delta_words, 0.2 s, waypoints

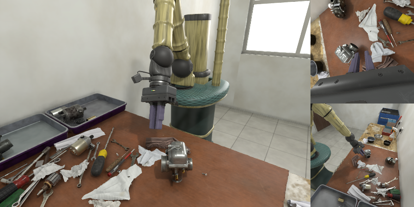R -7 299 500, -12 84 -53, -74 29 61, 16. Camera 437, -1 41 91, 100 3 0

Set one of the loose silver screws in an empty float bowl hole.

R left 18 down 4 away 3 tipaway 6 cw 13 tipright 6
